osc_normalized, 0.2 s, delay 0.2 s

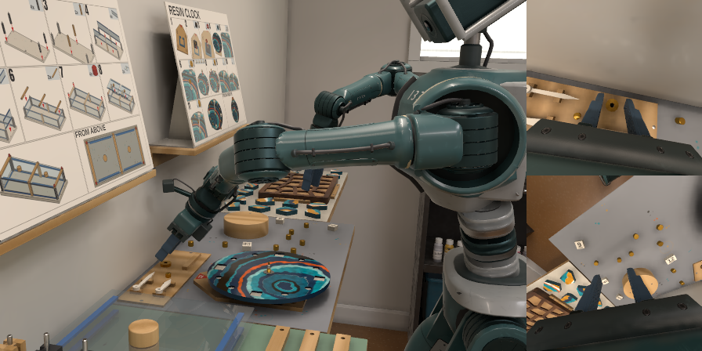R 356 -272 143, 19 -6 -98, 29 96 0, 45. L 626 36 39, 61 0 -79, 0 -100 0, 37. Base. Camera 149 1116 482, 23 -95 -22, -97 -24 2

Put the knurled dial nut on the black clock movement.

[0.000, 0.000, 0.000, 0.000, 0.000, 0.000, 0.17, 0.002, -0.001, -0.051, 0.000, 0.000, 0.000, 0.33, 0.000, 0.000, 0.000]
